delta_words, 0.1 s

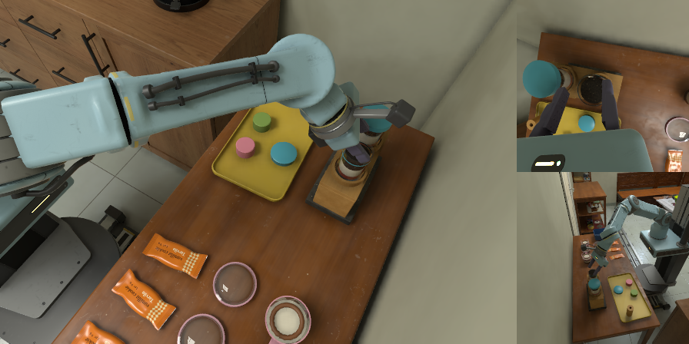R 178 464 303, 63 77 -11, -15 -2 -99, 51. Camera 661, 2 87 50, 100 -3 0

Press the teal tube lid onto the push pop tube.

R left 17 up 5 away 7 ccw 1
